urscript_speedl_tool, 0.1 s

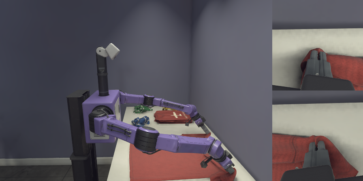R 461 605 809, 58 78 23, 23 11 -97, 3. L 516 605 1251, 57 78 -26, -28 -11 -95, 3. Base. Camera 1456, -1 21 98, 100 3 0

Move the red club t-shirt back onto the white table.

speedl(in_tool([-0.035, 0.037, 0.023, 0.00, 0.00, 0.00]), a=5) # right
rq_move(253) # right
speedl(in_tool([-0.038, -0.043, 0.020, 0.00, 0.00, 0.00]), a=5) # left
rq_move(252) # left
set_base([0.000, 0.000, 0.00])
